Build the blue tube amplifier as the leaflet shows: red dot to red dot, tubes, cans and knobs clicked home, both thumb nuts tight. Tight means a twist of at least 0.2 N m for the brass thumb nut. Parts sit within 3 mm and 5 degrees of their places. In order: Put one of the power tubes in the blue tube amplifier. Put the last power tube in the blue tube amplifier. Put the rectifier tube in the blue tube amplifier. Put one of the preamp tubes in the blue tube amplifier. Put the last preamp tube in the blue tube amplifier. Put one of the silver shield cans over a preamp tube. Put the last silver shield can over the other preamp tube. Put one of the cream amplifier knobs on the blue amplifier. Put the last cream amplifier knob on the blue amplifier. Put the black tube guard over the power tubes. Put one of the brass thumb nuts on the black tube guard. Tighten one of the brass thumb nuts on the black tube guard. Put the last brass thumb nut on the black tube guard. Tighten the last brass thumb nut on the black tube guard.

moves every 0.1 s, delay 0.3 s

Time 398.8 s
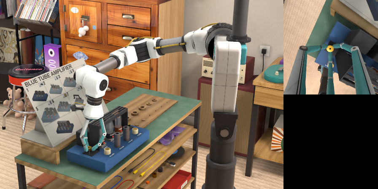C521 R449724675487599499550507586019t500482699i514506699m487506699e503640751

R500500499
R500500498
hold
R501500497
R502500497
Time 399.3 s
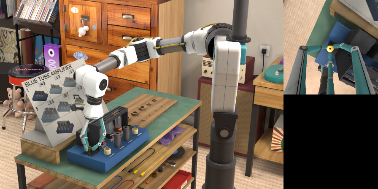C521 R448724675487599500550507586019t500482699i514506699m486506700e503640751

R503500498
R503500499
R503500500
R502500501
R501500502
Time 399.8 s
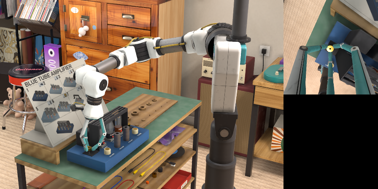C521 R449724675487599500550507586019t500482699i514507699m487506700e503640751

R499500501i487488494
R498500500
R497500499
R498500497
R499500496
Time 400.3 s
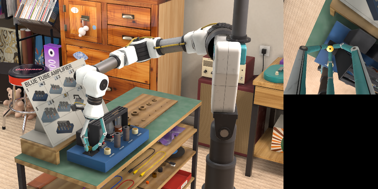C521 R449724675487599500550507586019t500482699i514506699m486506700e503640752

R501500495
R503500496
R505500497
R505500499
R504500501
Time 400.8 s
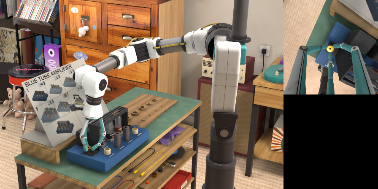C521 R448724675487599500550507586019t500482699i514506699m487506700e502640751

R502500501
R499500500
R498502499i486490494m512488494
R499503498
R499503498
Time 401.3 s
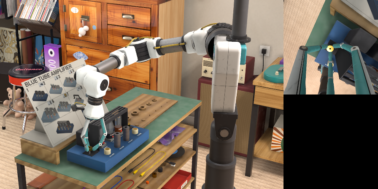C521 R449724675487599500550507586019t500482699i514506699m487506700e503640752

hold
hold
hold
R500501498
R500503498
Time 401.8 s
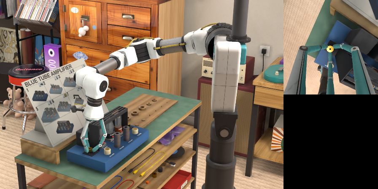C521 R449725675487599500550507586019t500482699i513507699m486506700e503641751

R500504498i488488494m515489494
hold
hold
R500500498t500511497i490490496m510491496
Rt500504499i497497499m504497499
R500499498t500499500i501500500m499500500
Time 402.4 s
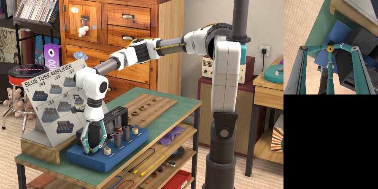C521 R449726675488599500550506586020t500482699i514507699m486507699e503641751

R500499498502500500500t500499500i501501500m499501500
R499499495512501498500t500498500i501501500m498501500
R499499491523499496500t500498500i502501500
R499498489529485494500t500496500i503501500m497501500
R500498490529468492500t500498500m498501500
R501498493527455490500t500501500
R502498495524451488500t500501500i502501500m498502500
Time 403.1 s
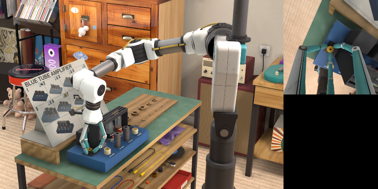C521 R449726675490599513550493587026t500479699i516509700m483508700e499640744

R502498497517463491500i502502500
R501498498510479494500t500499500m499502500
Rt500499500
R501499500
R501499500500499500500
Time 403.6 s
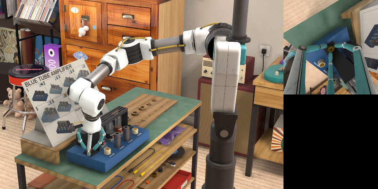C521 R448725674487591540495459591032t500477699i519511700m480510700e492633723

hold
Rt500501500m501503500
Rt500499500i497498500m503501500
R501499500500501500500i495497500m505499500
R501499500500502501500
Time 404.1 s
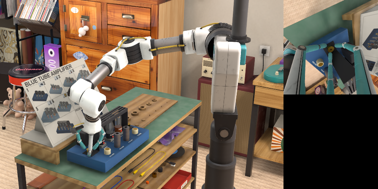C521 R448725674487590540493458591033t500477699i520511700m480509699e492633723

R501499499500503501500i496497500m505499500
R501500499499507502500t500503500i497498499m504500499
R500500498498525508500t500510498i489494496m512495496
R499500498496545514500t500515495i482490492m519490492
R498499498496561519500t500516495i480489491m521488491
R498499498497569522500t500510497i480491492m521487491
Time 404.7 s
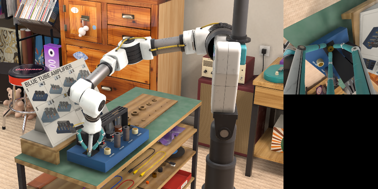C521 R449725674487590541496459591028t500476699i515508700m483509700e492633723

R498499498499572521500i480494493m520484491
R497500498501574518500i483496495m519483491
R495500498502575512500i483498494m518483491
R493500500502577507500i482498494m516483492
R493500502501578503500i481499494m515483493
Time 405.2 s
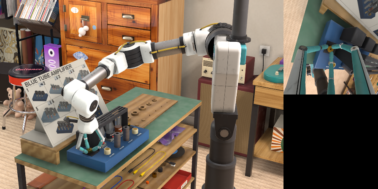C521 R448725675500591542575472560017t500483697i511503697m487511699e492639717

R493500503502578502500
R495500503506577505500i480499493m515482492
R497500502512575508500i480499493
R498500501518574509500i479500493
R498500501520570508500i479501493m514482493
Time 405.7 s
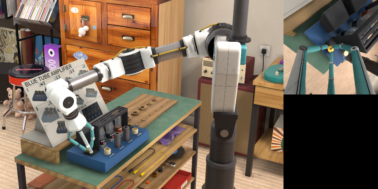C521 R448725675533591527590479462017t500484697i511505698m487510698e493642710

R499500501515551506500
Rt500509497m516485493
R501501500504512502500i481498493m516489494
R501501500i481497493m517491494
hold
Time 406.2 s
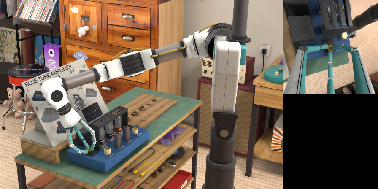C521 R448725674541590512530499405017t500483698i510507698m487505697e493644711

Rm517492494
Rt500506498i486497495m513494496
R501501500500499500500t500502500i495499499m504498499
R501501500500498500500t500499500i501500500m499500500
R501501499499497500500t500498500i501501500
R502501499498492500500t500498500i502501500m498500500
R502501499493474498500t500498500i502501500m498501500
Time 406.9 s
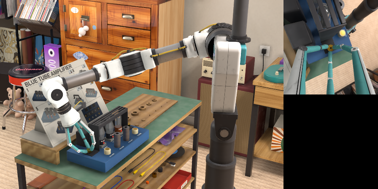C521 R448725674541591511520503402017t500483698i511508698m486505697e494644712

R503501498487454495500
R503501497483438493500i502501501
R503500497482429491500t500502500i503500501
R504500496487425492500t500502500
R506499495493423495500i503499501e499497504
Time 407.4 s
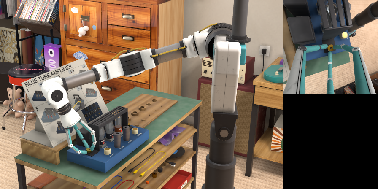C521 R448725674540590515548494412022t500480698i512510697m484506697e493643710

R507499494498422498500e499496513
R509499495499422499500
R508499496499423494500
R507499498499424488500
R506499499500426483500i499499500m501500500
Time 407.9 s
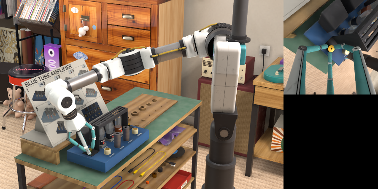C521 R448726674520591537598479497023t500482698i515510698m483506697e493641713

R505499500501426479500m502501500
R504499500503427477500m502500500
R504499500504431478500i499500500
R503499499504450484500m503501500
R502499499502471491500m504500499
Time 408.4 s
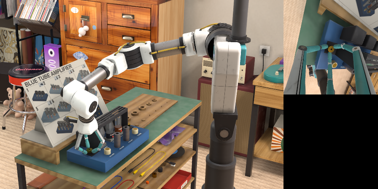C521 R448726674495590543557468576024t500482698i514510698m482506698e492637720

hold
hold
Rm504500499
Ri499499499
Rt500498501i500498500m502504501
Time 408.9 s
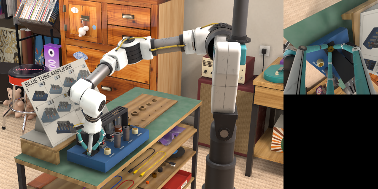C521 R448726674486591540493459591024t500481698i514510699m482506698e492633723

R501499499500501500500t500503500i495495498m507500499
R501499499500502500500t500506499i491493497m510498498
R501499499500503501500t500505499i492494498m509497498
R500499499500507502500t500506498i490493497m510496497
R500500499498525508500t500508498i489492496m512495496
R499500498497545514500i489493496
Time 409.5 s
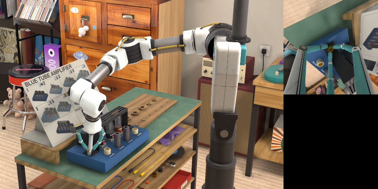C521 R449725674487591540494459591021t500482698i513508698m484507698e492633723

R498500498496561519500t500507498
R498500498497569521500t500508497i486494495m513491495
R497500499499572521500t500509497i484494494m515488494
R496500499501574518500t500509497i484494494m516486493
R495500500502576512500t500509497i483494494m516485493
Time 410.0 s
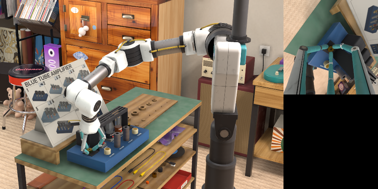C521 R448725674495591542552467579018t500484698i511506697m485510698e492636720

R494500501502577507500i483495494m515484493
R493500502501578503500
R494500503502578502500i482495493m514484493
R496500503506577505500i481496493
R497500502512575508500m513484494
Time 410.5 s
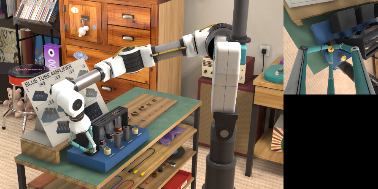C521 R448725674523591536597478493017t500485697i511506698m486509697e493641711

R498500501518574509500
R499500501520570508500i481497493m512484494
R499500500516552506500
Rt500511496i480498493m510484495
hold
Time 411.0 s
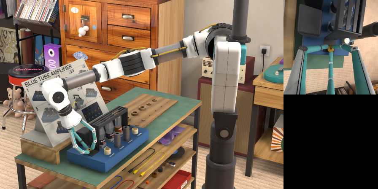C521 R448725674541590515544495411017t500483698i511506698m487508697e493643711

hold
Ri483495493m511491496
hold
Rt500508497i487495495m509494497
R501501499500499501500t500503499i496498498m503498499
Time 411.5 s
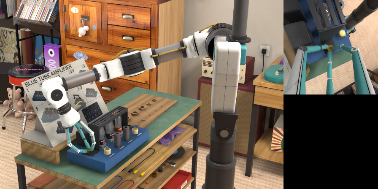C521 R448725674541590511520503402016t500483697i509508698m486503696e493644712

R501501499499498500500t500499500i501500500m499500500
R501501500499497500500t500498500i501501500
R501501499498493500500t500498500i502501500m498501500
R502501499493474498500t500498500i502501500m498501500
R502501498487454496500
R502500497482437493500t500500501i502501501
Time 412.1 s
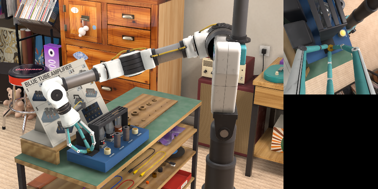C521 R448725674541590511522502402019t500481697i511509697m485503697e493644712

R503500497482429491500t500502500e500499491
R504499496487425492500
R506499494494423495500
R507499494498422498500i501499501
R508499495500422499500
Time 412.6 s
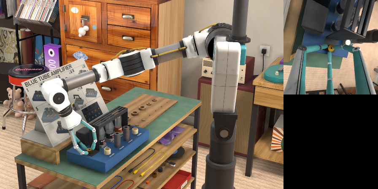C521 R448726674536591523583481447022t500482697i512511697m483504697e493643709

R508499497499423494500
R508499499499425488500i500498500
R506500499499426482500
R505500499501427479500
R504499500503427477500m502501500
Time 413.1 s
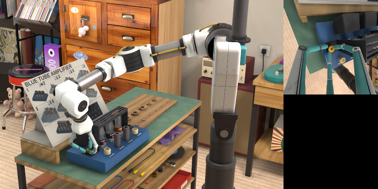C521 R448725674505591542590477538023t500482697i513511698m482504697e493640715

R504499500504431478500i499500499
R503499500504449484500m503501500
hold
R501499499501488496500i499499500
Rm504500499
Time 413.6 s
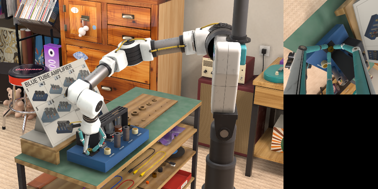C521 R448726674488590541504459591023t500482697i513510698m481503697e492633722

hold
hold
R500498497t500499500i502500500m503501499
R500496495t500492501i512505501m497507501
R500493494t500489502i515506502m495510502
R501491494i511504501m494511502
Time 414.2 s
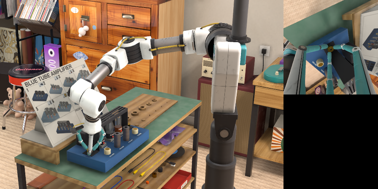C521 R448726674487591540493459591023t500481697i512510698m482505697e492633723

R502488493t500496501i504501501m495505502
R503486493m497501500
R503488494m499498500
hold
hold
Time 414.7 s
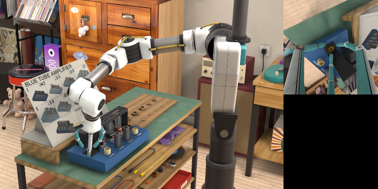C521 R448724673487591540493459591046t500471699i526515699m476516699e491632722

hold
hold
Rt500507500i493496500m506497500
hold
Rt500506500
hold
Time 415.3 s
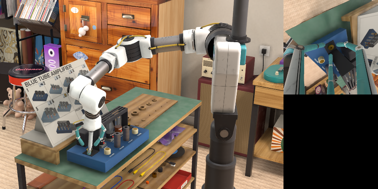C521 R449721671487591540493459591046t500471699i526515700m475514699e491630721

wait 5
R502499500
R502500502500499500500
R502505505
R500510506
R500513506
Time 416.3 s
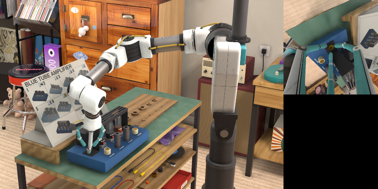C521 R449721671487591540493459591032t500478699i519511700m481511699e491630721

R499512505
R500508503
hold
Rm500502501
Rm500503502
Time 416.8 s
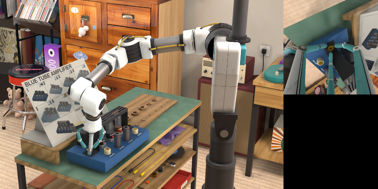C521 R449725674487591540492459591031t500478699i519511700m481510699e492632723

Rt500499501m500504502
Rt500498501m501505501
Rt500502500i497498500m505498499
R501501501500501500500t500505500i496497500m507497499
R500501501500502501500i495497500
R500500500500503501500t500499500i499500500m502500499
R500500500500506502500t500505498i493496497m509495496
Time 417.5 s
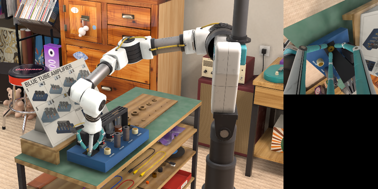C521 R449725674487591540492459591028t500480699i517510700m482510700e492632723

R499500500499524508500t500512496i485492494m517490493
R499500499497545514500t500517494i480489491m522488491e502514492
R498499498496562520500i482490493m521488492
R498500499497569522500t500515495
R497500499499572521500i486492495m520485491
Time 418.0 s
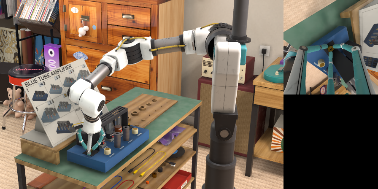C521 R449726674489590541515460591020t500483698i513507698m486508699e492634722

R496500499501574518500i485493495m519484492
R494500500502576513500m518483492
R493500502502577507500i483494494m516482492
R493500504502578503500
R494500505502578502500m515481492
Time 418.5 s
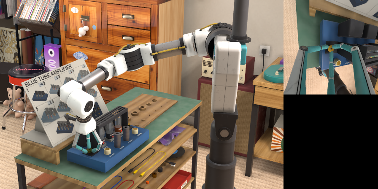C521 R448725674508591542591476534017t500485698i512506698m488510699e493640715

R496500505506577505500
R498500504512575508500i482495494m514480492
R499500503518574509500
R500500502520569509500
R500500501516551506500i482497493m513480493
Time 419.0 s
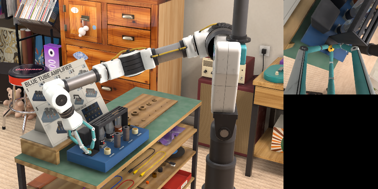C521 R448726674538590520575483436017t500484698i513505698m488509698e493643710

Rt500515495m511479494
hold
R501500500502504501500i481499494
hold
hold
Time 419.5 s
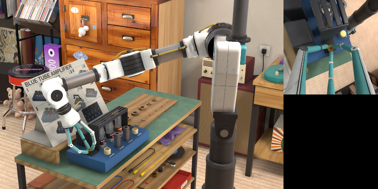C521 R448725674541590511521502402017t500483699i513505698m488508697e494644712

Rt500516494m511480493
Rt500512496i487498496m511488496
R501500499500498500500t500504499i495500499m503495499
R501500499500497500500t500499500i501500500m500501500
R501500499500496500500t500499500i501501500m499500500
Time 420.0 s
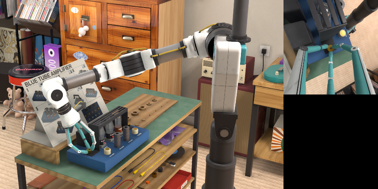C521 R448725674541590511520503402017t500483699i512505698m487507698e494644712

R501500499499492500500t500498500i502501500m498501500
R502500498493475498500t500498500i503502500m498501500
R502500498487454496500t500497499i504502500m497501500
R503500497482438493500t500498500i504502501
R503499496482430492500i504501501
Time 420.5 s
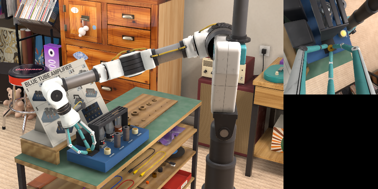C521 R448726674541590512525502403021t500481699i513506698m486509698e494644711

R504498494487426492500i501500500
R506498493494423495500e499497502
R508498493498422497500i501502501m498501501
R509499495500422498500t500499500i502503501
R508499497499423494500m497502501
